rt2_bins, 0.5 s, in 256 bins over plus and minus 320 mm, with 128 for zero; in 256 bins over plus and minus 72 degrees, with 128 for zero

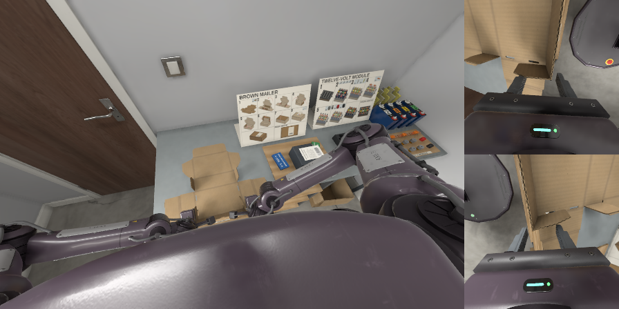R 271 -128 51, 34 0 -94, 94 0 34, 58. L 267 125 51, 34 0 -94, -94 -1 -34, 61. Base. Head -12 58. Camera 122 -14 778, 52 -11 -85, -21 -98 0

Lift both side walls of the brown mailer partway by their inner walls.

0 130 115 130 130 146 146 120 129 142 131 126 145 110 114 128 128 128 128 128
